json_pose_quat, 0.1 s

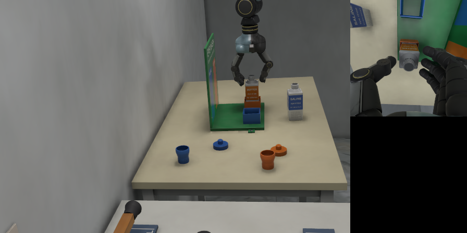R 823 -23 942, 0 0 -100, 92 38 0, 58, tips 0 -41 176, 30 39 178, 0 40 178, -30 39 178. Base. Camera 141 1547 1465, 52 -77 -36, -85 -52 -10
{"arm": {"position": [0.823, -0.023, 0.942], "rotation": [0.001, 0.556, 0.831, 0.002], "gripper": 0.058, "thumb": [0.000, -0.041, 0.176], "index": [0.030, 0.039, 0.178], "middle": [0.000, 0.040, 0.178], "ring": [-0.030, 0.039, 0.178]}, "base": [0.000, 0.000, 0.000]}

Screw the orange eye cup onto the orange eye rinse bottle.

{"arm": {"position": [0.808, 0.004, 0.969], "rotation": [0.001, 0.512, 0.859, 0.002], "gripper": 0.059, "thumb": [0.000, -0.042, 0.176], "ring": [-0.030, 0.040, 0.178]}}
